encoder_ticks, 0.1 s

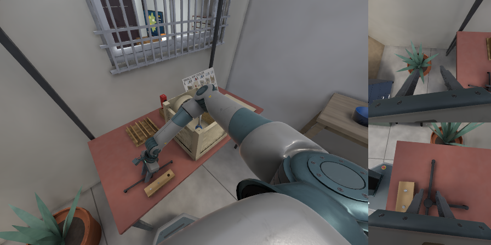R joints 78 18 -123 102 -111 35 -4, 471 37 33, -5 39 -92, 99 12 0, 40. L joints 106 89 -98 137 -107 88 72, 460 485 373, 38 17 -91, 42 -91 0, 69. Torso joints 768. Base. Camera 124 -37 776, 61 -33 -72, -47 -88 0
2934,2251,650,3213,788,2448,2006,40,3259,3058,933,3603,826,3047,2870,69,768,0,0,2048

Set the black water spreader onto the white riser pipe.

2918,2241,651,3196,777,2445,2007,40,3259,3058,933,3603,826,3047,2870,69,768,0,0,2048
